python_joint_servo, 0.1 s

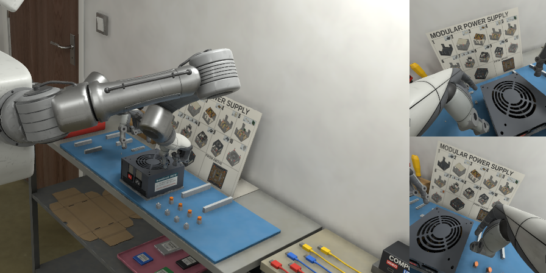R joints 99 53 -109 118 -139 50 -59, 581 -98 133, 6 27 -96, 100 -7 4, 9, tips 16 33 135, 17 69 137, 7 47 80, -11 44 71. L joints 42 47 -56 128 29 -75 88, 588 89 132, 0 -35 -94, -100 -2 0, 54, tips 11 -3 134, 16 -99 135, 7 -47 80, -11 -44 71. Torso joints 781. Base. Camera -435 -1270 922, 64 65 -41, 74 -67 9
right.servo_j([1.726, 0.925, -1.903, 2.054, -2.430, 0.871, -1.034])
right.gripper.move(0.009)
right.move_thumb(0.016, 0.033, 0.135)
right.move_index(0.017, 0.069, 0.137)
right.move_middle(0.007, 0.047, 0.080)
right.move_ring(-0.011, 0.044, 0.071)
left.servo_j([0.741, 0.828, -0.977, 2.226, 0.498, -1.316, 1.536])
left.gripper.move(0.054)
left.move_thumb(0.011, -0.003, 0.134)
left.move_index(0.016, -0.099, 0.135)
left.move_middle(0.007, -0.047, 0.080)
left.move_ring(-0.011, -0.044, 0.071)
torso.move(0.781)
base.move(0.000, 0.000, 0.000)

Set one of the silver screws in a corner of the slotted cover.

right.gripper.move(0.058)
right.move_thumb(0.010, -0.005, 0.134)
right.move_index(0.016, 0.108, 0.136)
left.move_thumb(0.011, -0.003, 0.133)
